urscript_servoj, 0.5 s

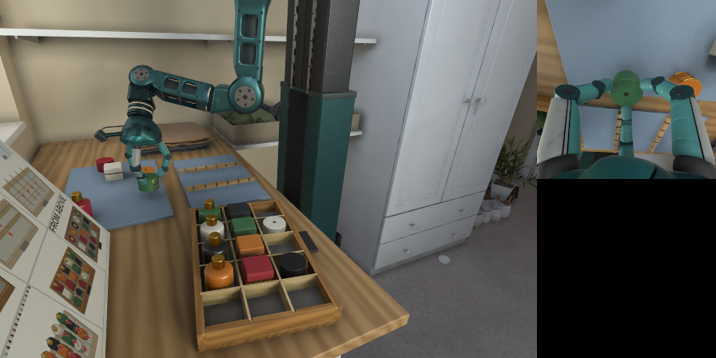R joints 26 -4 107 41 -100 97, 355 -53 833, 1 0 -100, -41 -91 0, 46, tips 0 -32 152, 27 16 152, -27 16 152. Torso joints 749. Base. Camera 382 768 1179, -39 -82 -42, -91 42 3
servoj([0.4468, -0.0782, 1.8687, 0.7119, -1.7507, 1.6856])
rq_move(175)
set_thumb([0.000, -0.032, 0.152])
set_index([0.027, 0.016, 0.152])
set_middle([-0.027, 0.016, 0.152])
set_torso([0.749])
set_base([0.000, 0.000, 0.0000])

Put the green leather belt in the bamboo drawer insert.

servoj([0.1694, -0.2145, 2.1496, 0.6931, -1.7291, 1.9402])
rq_move(200)
set_thumb([0.000, -0.023, 0.149])
set_index([0.015, 0.008, 0.148])
set_middle([-0.016, 0.009, 0.148])
set_base([0.000, 0.000, -0.0002])
